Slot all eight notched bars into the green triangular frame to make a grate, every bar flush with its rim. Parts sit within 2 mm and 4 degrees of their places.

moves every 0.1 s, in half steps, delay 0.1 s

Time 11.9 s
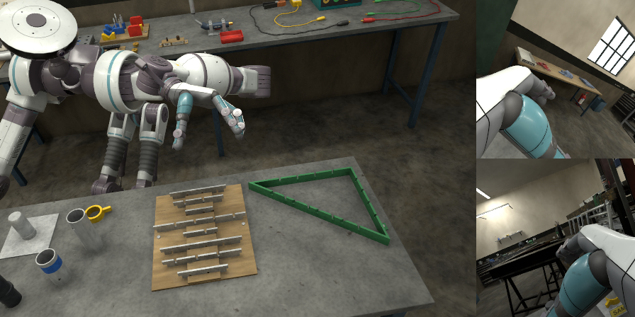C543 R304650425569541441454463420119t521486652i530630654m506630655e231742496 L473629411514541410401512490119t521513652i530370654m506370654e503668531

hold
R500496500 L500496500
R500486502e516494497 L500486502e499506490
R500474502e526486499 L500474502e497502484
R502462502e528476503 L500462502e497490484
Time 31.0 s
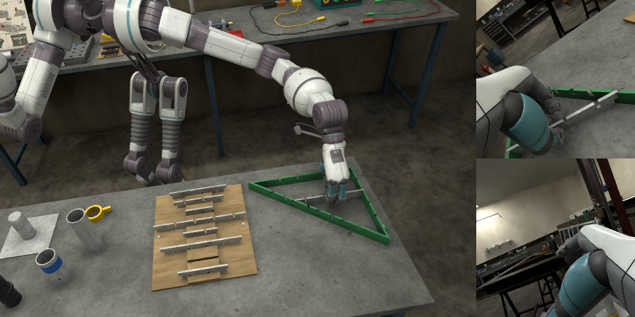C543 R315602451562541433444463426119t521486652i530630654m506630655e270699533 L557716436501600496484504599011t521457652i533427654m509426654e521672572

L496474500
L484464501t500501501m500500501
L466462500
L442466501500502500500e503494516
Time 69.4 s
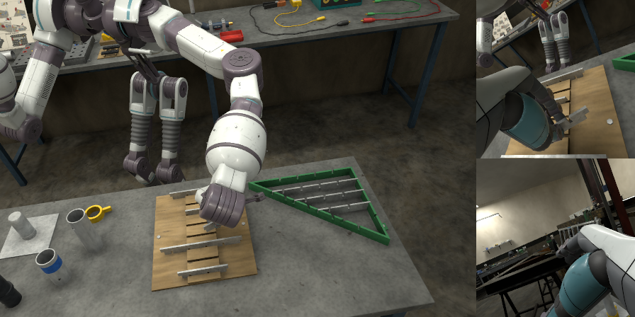C543 R315602451562541433444463426119t521486652i530630654m506630655e270699532 L469703408496600506552508415000t521452652i533432654m509432654e495632485

L556492505498460500500
L556492503498460500500
L556494503500460500500
L556496503500460500500
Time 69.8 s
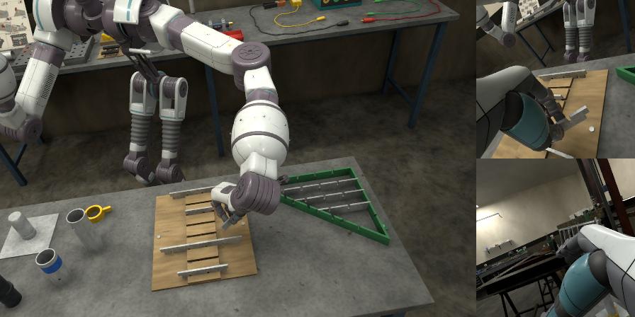C543 R315602451562541433445463426119t521486652i530630654m506630655e270699532 L480702408494600505574507433000t521452652i533432654m509432654e502631492

L556496503500460500500
L556494505500460500500
L556494505500458500500
L556496505498460500500
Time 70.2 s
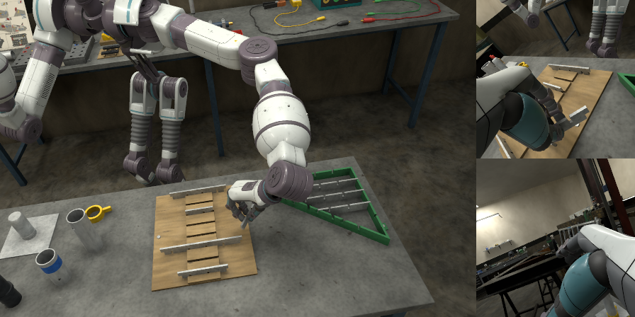C543 R314602451562541433444463426119t521486652i530630654m506630655e270699532 L492701409493600504590508457000t521452652i533432654m509432654e507630499

L556496503498460500500
L556496505500460498500
L554496503500460498500
L556498505498460500500
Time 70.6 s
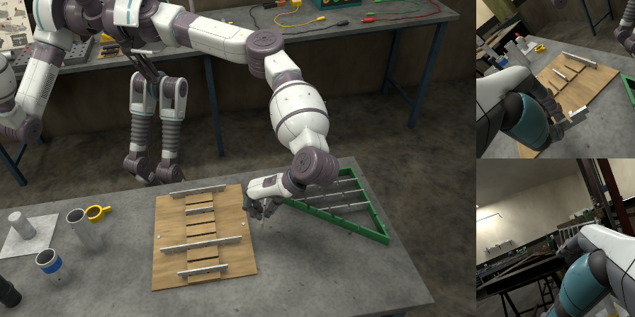C543 R315602451562541433445463426119t521486652i530630654m506630655e270699532 L503700410493600502599507485000t521452652i533432654m509432654e513628506

L556498505498460500500
L556496505500460500500
L554498503500460500500
L554500503498460500500
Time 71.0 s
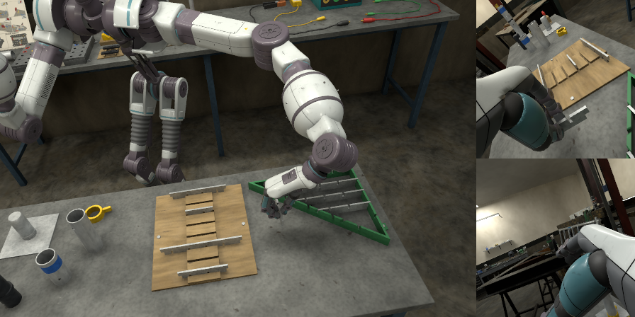C543 R315602451562541433445463426119t521486652i530630654m506630655e270699532 L515700411493600500599507513000t521452652i533432654m509432654e518626514

L556498503498460500500
L556498505500460498500
L554500505500460498500t501485495
L554500505498460500500
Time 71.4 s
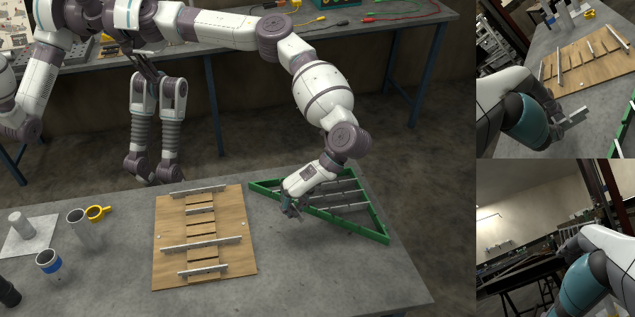C543 R315602451562541433445463426119t521486652i530630654m506630655e270699532 L526700411494600498591507541000t521452652i533432654m509432654e521623521

L554500505498458500500
L556500503500458500500e516488537
L556500503500460500500e512492533
L556500503498460498500e514490531
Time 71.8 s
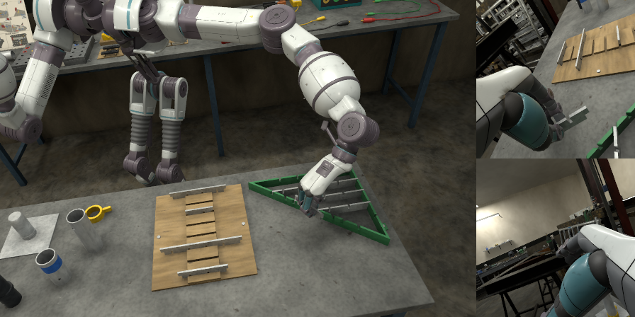C543 R315602451562541433445463426119t521486652i530630654m506630655e270699532 L537700412494600497575506566000t521452653i533432654m509432654e524620528

L554502505500460498500e512488531
L554502505500460498500
L554502503500460500500
L554502503498460500500
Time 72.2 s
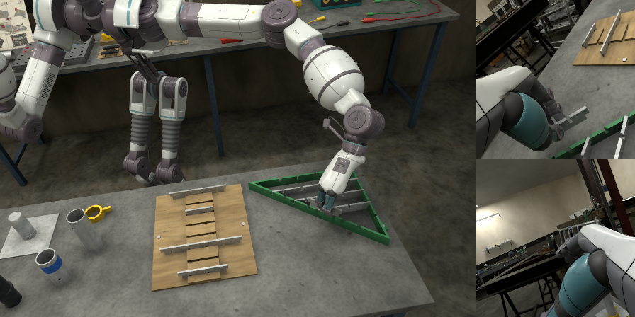C543 R315602451562541433445463426119t521486652i530630654m506630655e270699533 L549700413496600496553506585000t521452653i533432654m509432654e526618534

L554504503498460498500
L554504503500460498500
L554504503500460498500
L554506503500460500500
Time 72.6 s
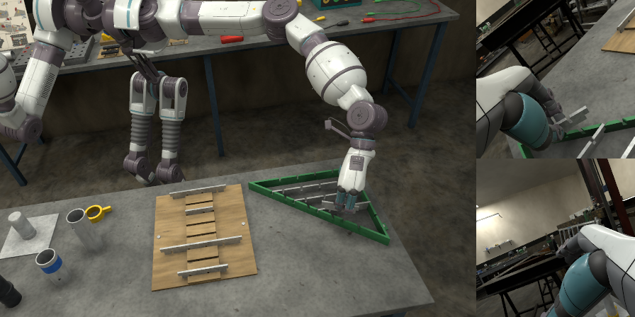C543 R315602451562541433445463426119t521486652i530630654m506630655e270699533 L560701413497600495527506596000t521452653i533432654m509432654e527616538

L550508503498464500500
L546508502498466498500
L540510502500470498500
L530512502500476498500
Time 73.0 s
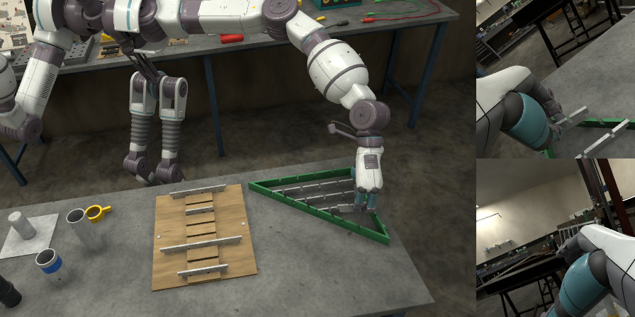C543 R315602451562541433444463426119t521486652i530630654m506630655e270699533 L571703414498600494500506600000t521452653i533432654m509432654e528614539

L520514501500484498500
L512512499500490498500
L508508500
L504504500500498500500
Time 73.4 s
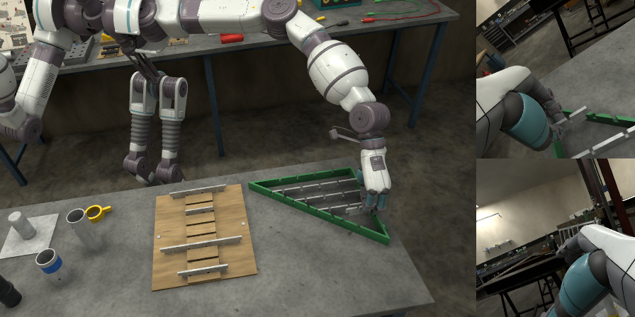C543 R315602451562541433444463426119t521486652i530630654m506630655e270699533 L576706414500600494487506599000t521452653i533432654m509432654e527614538

hold
hold
hold
L498500500
L496500496500502500500
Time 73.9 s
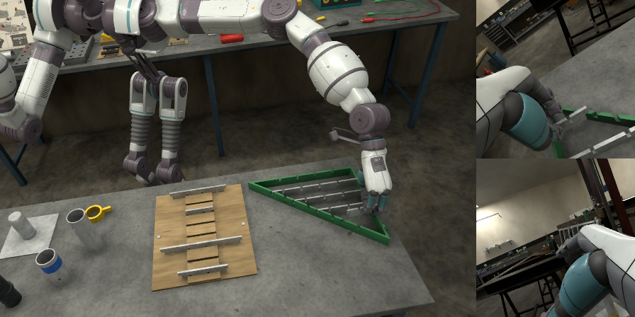C543 R315602451562541433444463426119t521486652i530630654m506630655e270699533 L577706414500600494486506599000t521452653i533432654m509432654e527614537

L494502494502504502500
L494504492
L494504494502502502500
L494502494500504502500
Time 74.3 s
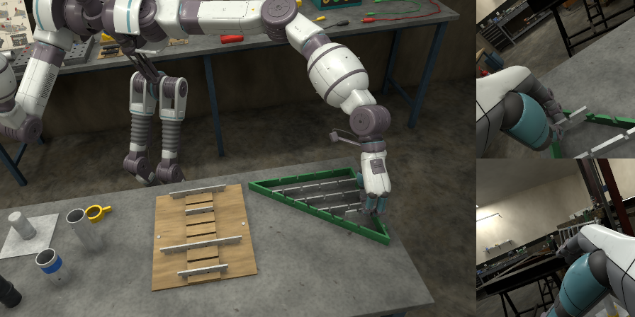C543 R315602451562541433444463426119t521486652i530630654m506630655e270699533 L575707413499600495488505599000t521452653i533432654m509432654e527615536

L494504496
L498508498
L500510500
L500508500
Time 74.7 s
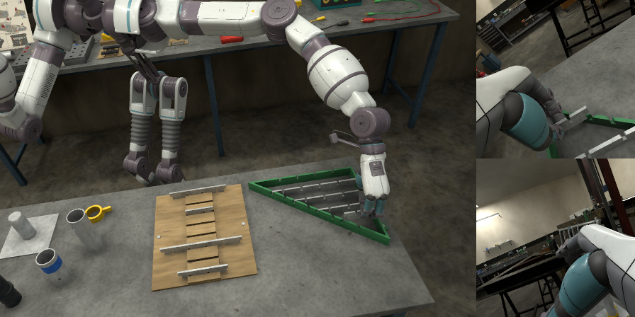C543 R315602451562541433444463426119t521486652i530630654m506630655e270699533 L575708412498600495490505599000t521452653i533432654m509432654e527616535

L500508500
L500510500
L500510500
L500510500
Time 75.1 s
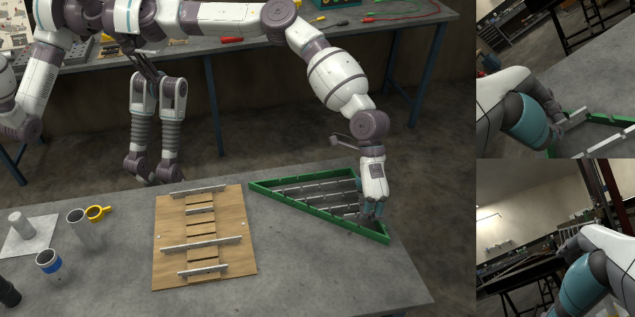C543 R315602451562541433444463426119t521486652i530630654m506630655e270699533 L574710412498600495490505599000t521452653i533432654m509432654e526617534

L500508500
L500510500
L500508500
L500510500
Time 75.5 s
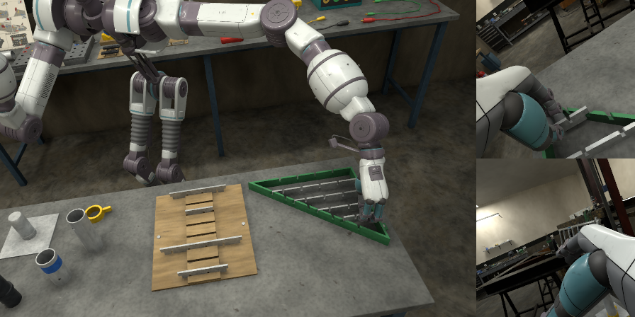C543 R315602451562541433444463426119t521486652i530630654m506630655e270699533 L575713412498600495490505599000t521452653i533432654m509432654e526617533

L500510500
L498510500
L498510500
L500510500
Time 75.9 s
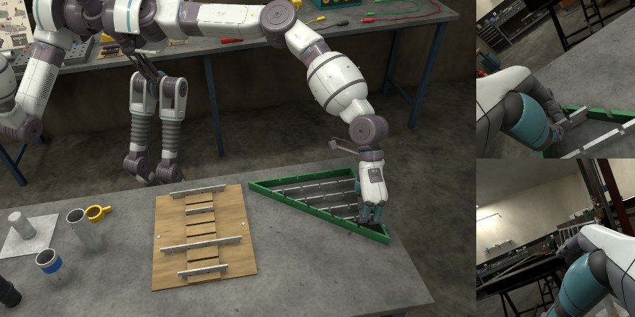C543 R315602451562541433444463426119t521486652i530630654m506630655e270699533 L574715412498600495490505599000t521452653i533432654m509432654e526618533

L500508500
hold
hold
L500502500502500500500t500493498i500504499m500504498
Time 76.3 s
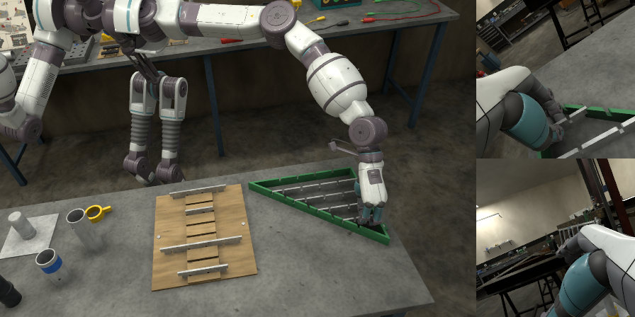C543 R314602451562541433444463426119t521486652i530630654m506630655e270699533 L574716412498600495489505599000t521452653i533432654m508432654e526619532

Lt500501500i500501500m500501500
Li500499500m500499500
hold
Lt500500499i500499500m500499500
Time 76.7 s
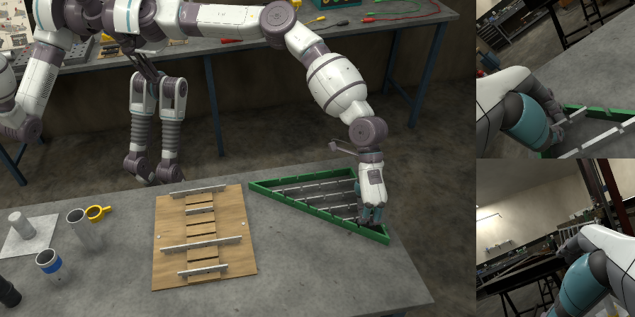C543 R314602451562541433444463426119t521486652i530630654m506630655e270699533 L574716412498600496489504599003t521454653i533431654m509431654e526619532

Lt500501500i500499500m500499500
Lt500503500i500497500m500497500
Lt500503500
Lt500502500m500497500
Li500498500
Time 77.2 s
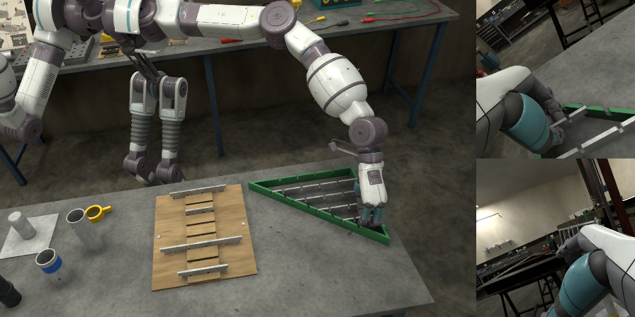C543 R315602451562541433444463426119t521486652i530630654m506630655e270699533 L574716412498600496490504599008t521457653i533428654m509428654e526619532

L500494500m500498500
L500482500t501501500
L494470498
L480464497t501501501
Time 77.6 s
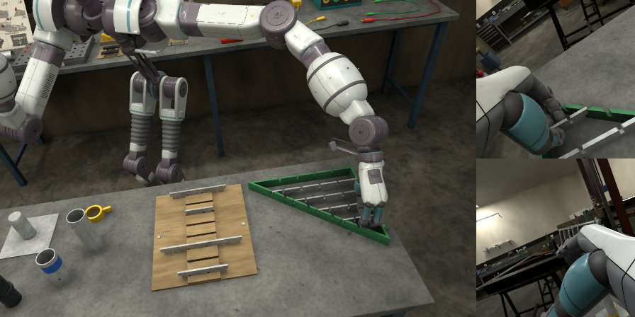C543 R315602451562541433444463426119t521486652i530630654m506630655e270699533 L575715412498600496489504599011t521457653i533426654m509426654e526618532

L458464496
L436468493
L413476488498500500500
L399482487m500500501
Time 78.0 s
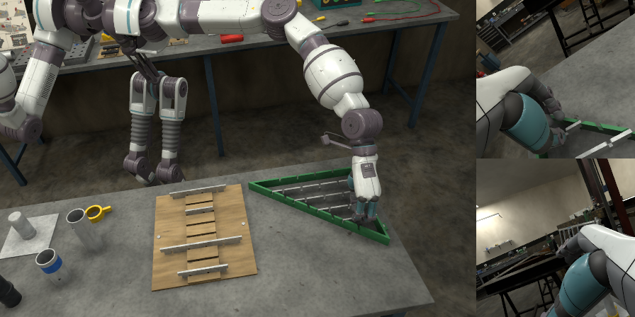C543 R315602451562541433444463426119t521486652i530630654m506630655e270699533 L567708411498600496489504599012t521459653i533426654m509426654e527613537

L391484488498500500500
L387486486e498468508
L387488486
L387492486500500500500
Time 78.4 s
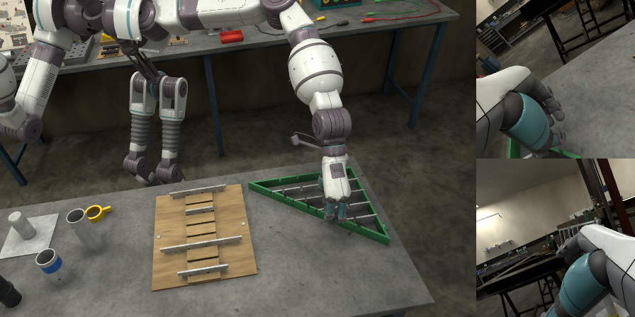C543 R315602451562541433444463426119t521486652i530630654m506630655e270699533 L545704409499600495489505599012t522459654i533426654m509426655e527605540

L389494486
L387494486
L389494486
L389498488498498500500e499516488
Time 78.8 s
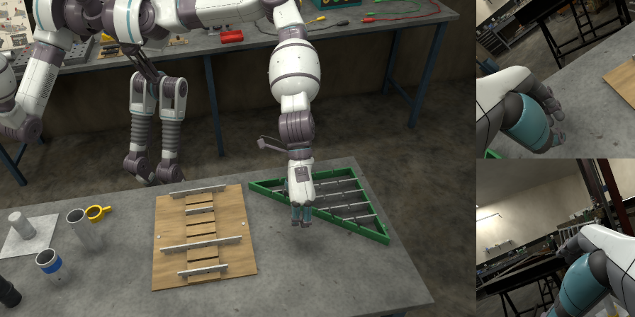C543 R314602451562541433444463426119t521486652i530630654m506630655e270699533 L522702406500600494489506599012t522459654i533426654m509426655e526601538

L389500488
L387500486
L389500486
L387502486
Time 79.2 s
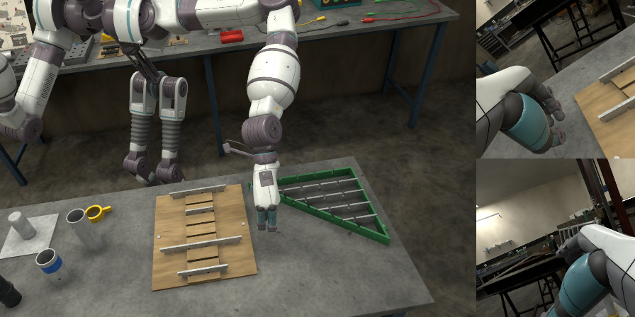C543 R315602451562541433444463426119t521486652i530630654m506630655e270699533 L499702403500600493488507599012t522459654i533426654m509426655e526605535

L389504488
L389508488500500500500
L393508488
L399510487498500500500
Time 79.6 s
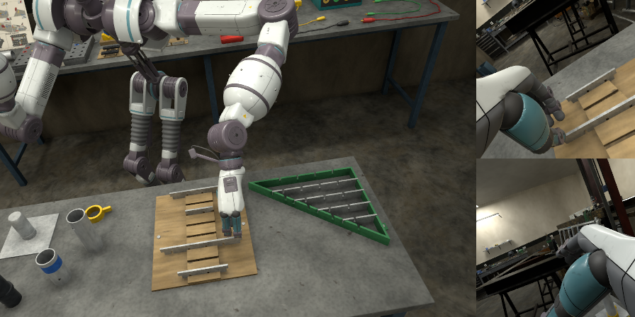C543 R314602451562541433444463426119t521486652i530630654m506630655e270699533 L477702400500600493488507599012t522459654i533426654m509426655e524613528

L413512490
L427516492
L448516493
L466520496
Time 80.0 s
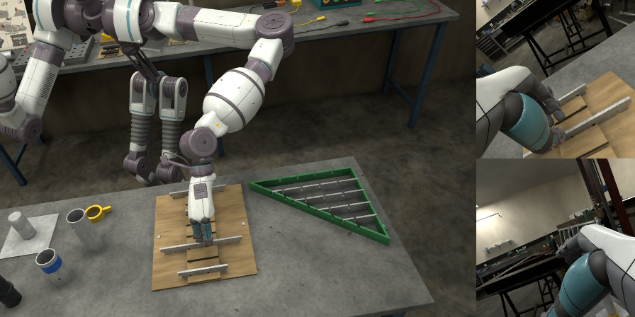C543 R314602451562541433444463426119t521486652i530630654m506630655e270699533 L458705398500600492487508599012t522459654i533426654m509426655e521623520

L480516499
hold
hold
hold
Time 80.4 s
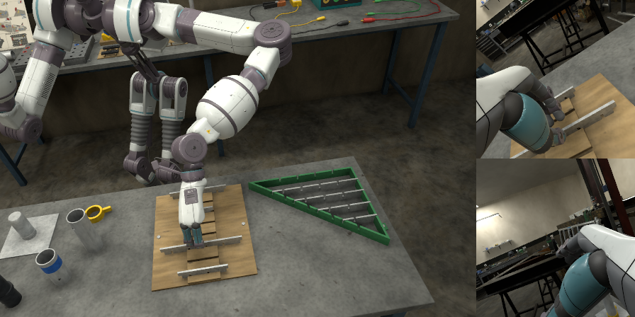C543 R315602451562541433444463426119t521486652i530630654m506630655e270699533 L453708397500600492488508599012t522459654i533426654m509426655e519627517

L498508502
L494514502500500498500
L494520500
L498520500
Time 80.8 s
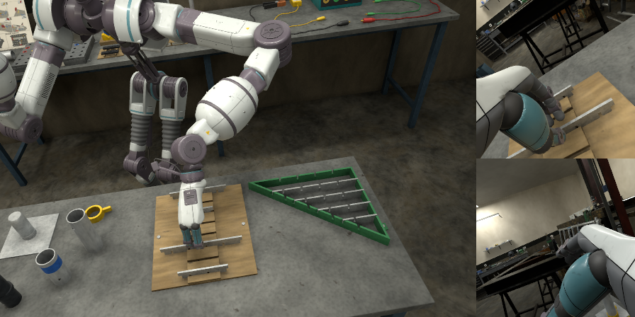C543 R315602451562541433444463426119t521486652i530630654m506630655e270699533 L452709397501600492488508599012t522459654i533426654m509426655e519627517

L502520500
L500518500
L500514500
L500510500
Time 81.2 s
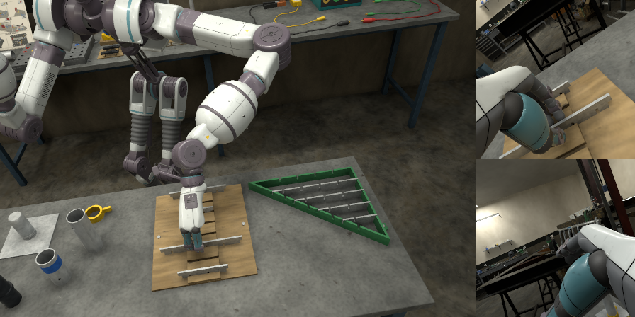C543 R315602451562541433444463426119t521486652i530630654m506630655e270699533 L452713397501600492488508599012t522459654i533426654m509426655e518629516

hold
hold
hold
Lt500495500i500502501m500504500
Lt500494500i500504501m500506500
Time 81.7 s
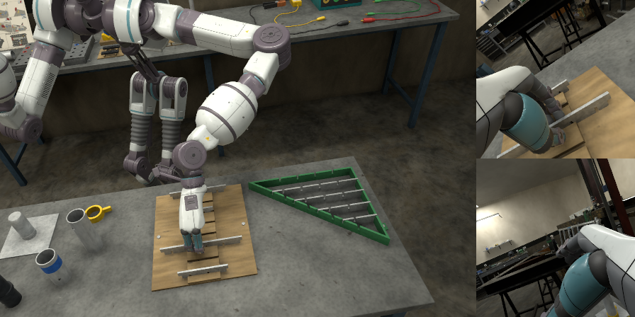C543 R315602451562541433444463426119t521486652i530630654m506630655e270699533 L452714397501600492488508599012t522458654i533426654m509426655e518629516

L500500498t500494500i500505500
Lt500494499i500507499m500500499
Lt500498499i500502499m500502499
Lt500493497i499504498m500505497
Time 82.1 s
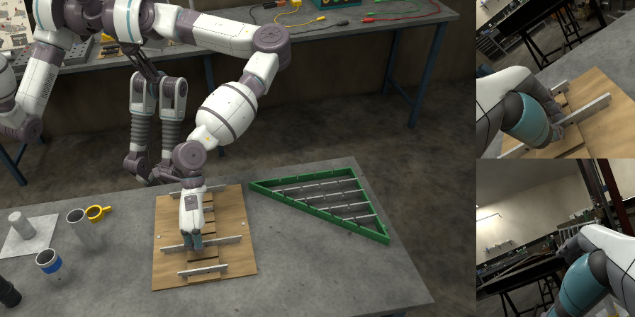C543 R315602451562541433444463426119t521486652i530630654m506630655e270699533 L452714397501600492488508599003t522453654i534431655m509429655e518629515

Lt501487495i498507497m500509497
Lt502482494i498509497m499509496
hold
L500492500
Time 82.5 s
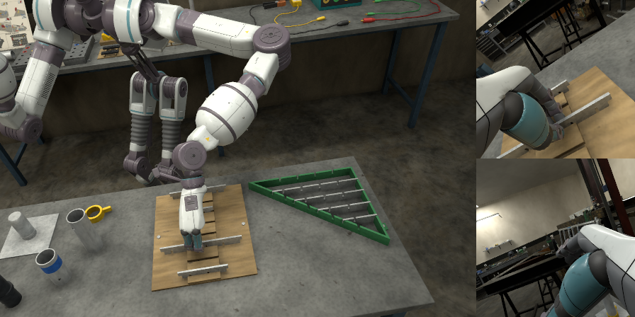C543 R315602451562541433444463426119t521486652i530630654m506630655e270699533 L452714397501600492488508599000t522452653i533431655m509431654e518629515

L500482500
L506470500500498502500
L514462503500494500500
L533460510500488500500
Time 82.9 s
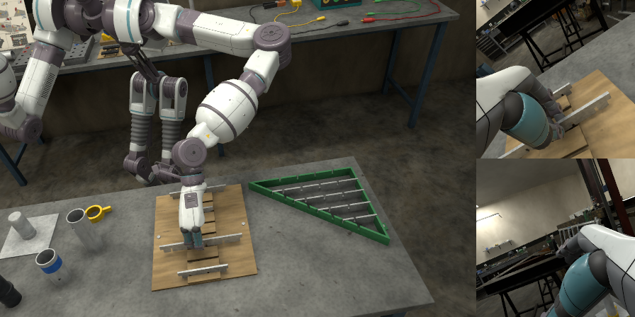C543 R315602451562541433444463426119t521486652i530630654m506630655e270699533 L453711397500600492487508599000t522452653i533431655m509431654e518628516

L553462517500478500500
L575468522500470500500
L587474525502466498500
L594480527502464498500
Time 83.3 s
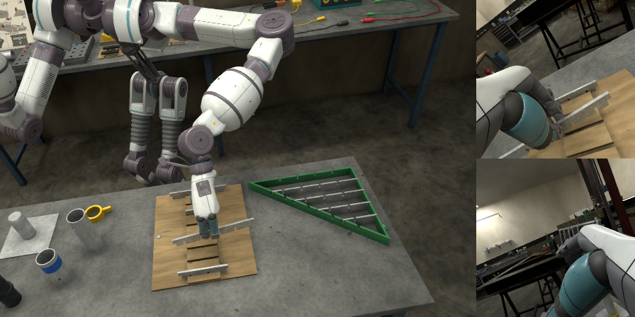C543 R315602451562541433445463426119t521486652i530630654m506630655e270699533 L465704401502600492470508595000t522452653i533431655m509431654e521621521

L594484529502462498500e514468533
L594486529502462498500
L596488527502462498500
L598488527502462498500
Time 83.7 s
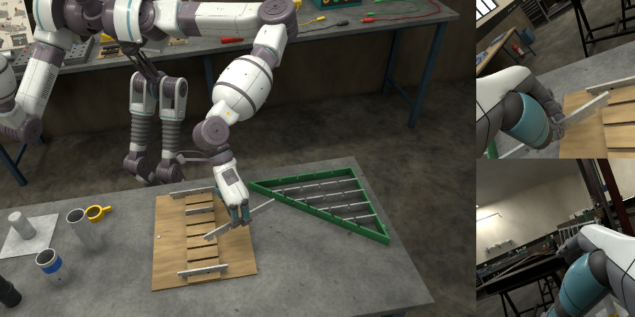C543 R315602451562541433444463426119t521486652i530630654m506630655e270699533 L485701407504600494446507584000t522452653i533431655m509431654e524614528

L596492527502460498500
L596492527502460498500
L596494527502462498500
L598494529502462498500
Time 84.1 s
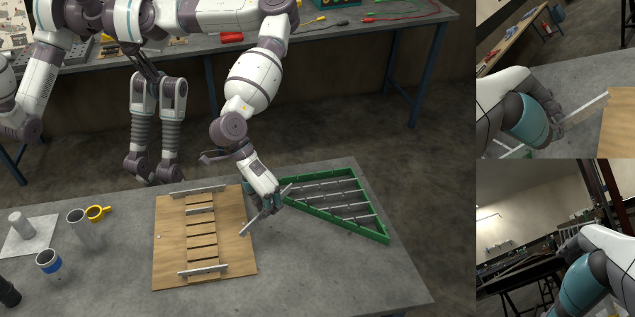C543 R315602451562541433444463426119t521486652i530630654m506630655e270699533 L505699412506600497425506566000t522452653i533431655m509431654e525608532

L596496529502462500500
L596496527502462500500
L596496527502462498500
L596498527504462498500
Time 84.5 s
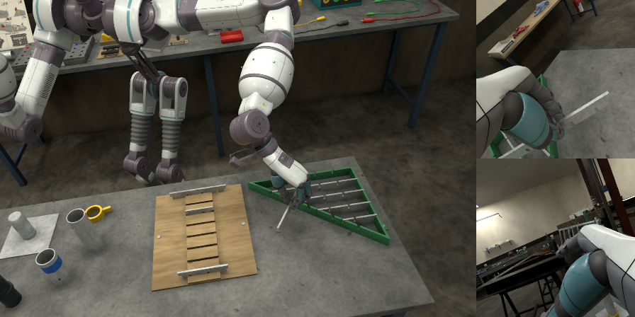C543 R315602451562541433445463426119t521486652i530630654m506630655e270699533 L525699418506600499410505543000t522452653i533431655m509431654e526604536

L596500527502462500500
L596502527502462500500
L596504529502462498500
L592506527502464498500
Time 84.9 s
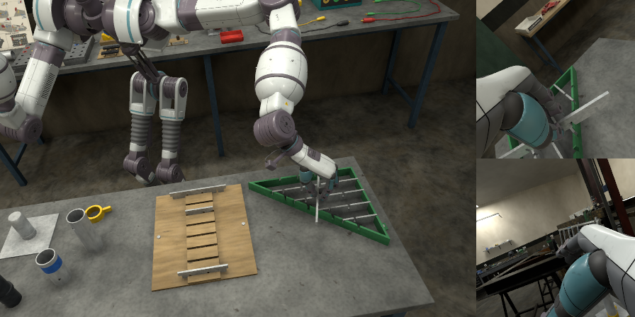C543 R315602451562541433444463426119t521486652i530630654m506630655e270699533 L545700424505600502402504517000t522452653i533431655m509431654e526604536

L583508524502468498500
L571510520502472500500
L559514517502476500500
L545512512500482498500
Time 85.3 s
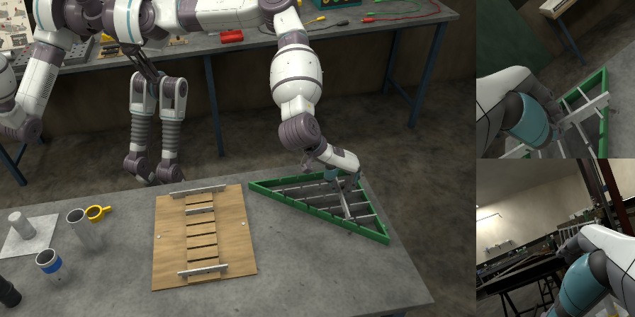C543 R315602451562541433444463426119t521486652i530630654m506630655e270699533 L561702429504600504400504495000t522452653i533431655m509431654e525606534

L526512507500490498500
L512508503
L504506502502498500500
L502502502
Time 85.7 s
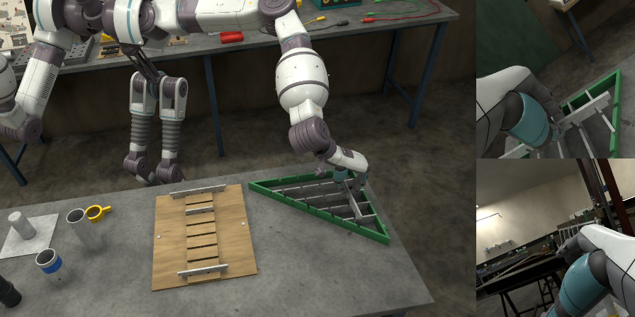C543 R315602451562541433444463426119t521486652i530630654m506630655e270699533 L566705431504600505401504488000t522452653i533431655m509431654e525608532

hold
L500498500500500498500
L500498500
hold
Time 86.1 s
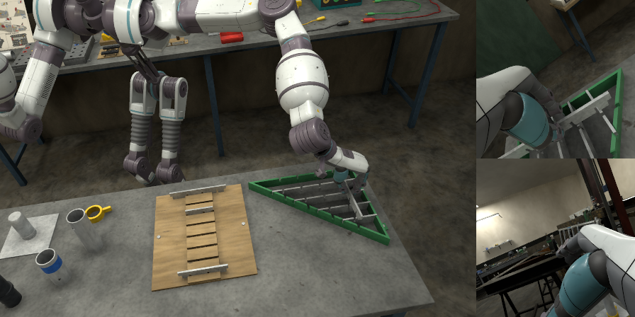C543 R315602451562541433444463426119t521486652i530630654m506630655e270699533 L566705431504600505401505488000t522452653i533431655m509431654e525608532

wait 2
L498500498498502500500
L498502496496502500500
L498502498496502498500
L498504498
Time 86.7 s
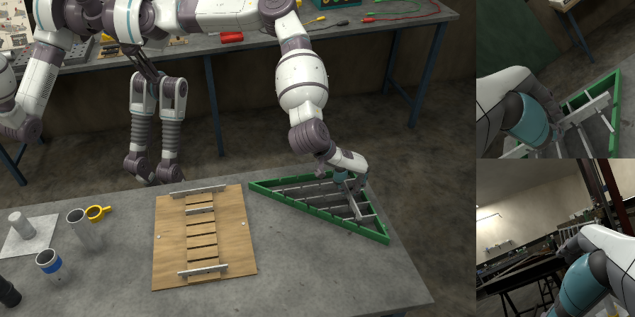C543 R315602451562541433444463426119t521486652i530630654m506630655e270699533 L566706430504600504401505489000t522452653i533431655m509431654e525608532

L498506500
L498510500
L500510500
L500510500
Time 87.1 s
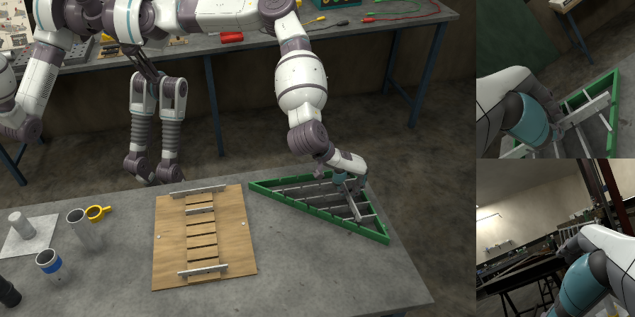C543 R315602451562541433444463426119t521486652i530630654m506630655e270699533 L566707430505600503401506489000t522452653i533431655m509431654e525608532

L500508500
L500508500
L500508500
L500508500
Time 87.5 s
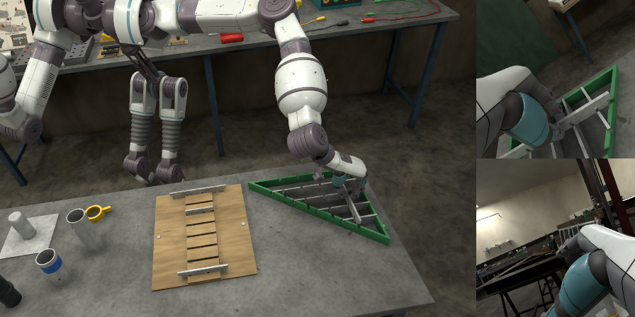C543 R315602451562541433444463426119t521486652i530630654m506630655e270699533 L566710430505600503401505489000t522452653i533431655m509431654e525609531

L500508500
L500510500
L498510500
L498510500
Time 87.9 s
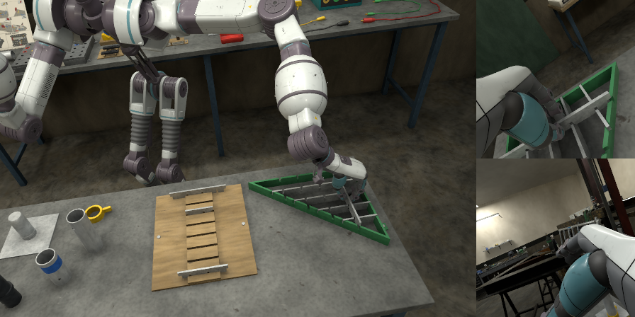C543 R315602451562541433444463426119t521486652i530630654m506630655e270699533 L566712430505600503401505489000t522452653i533431655m509431654e525610530

L500508500
L500510500
L500510500
L500510500
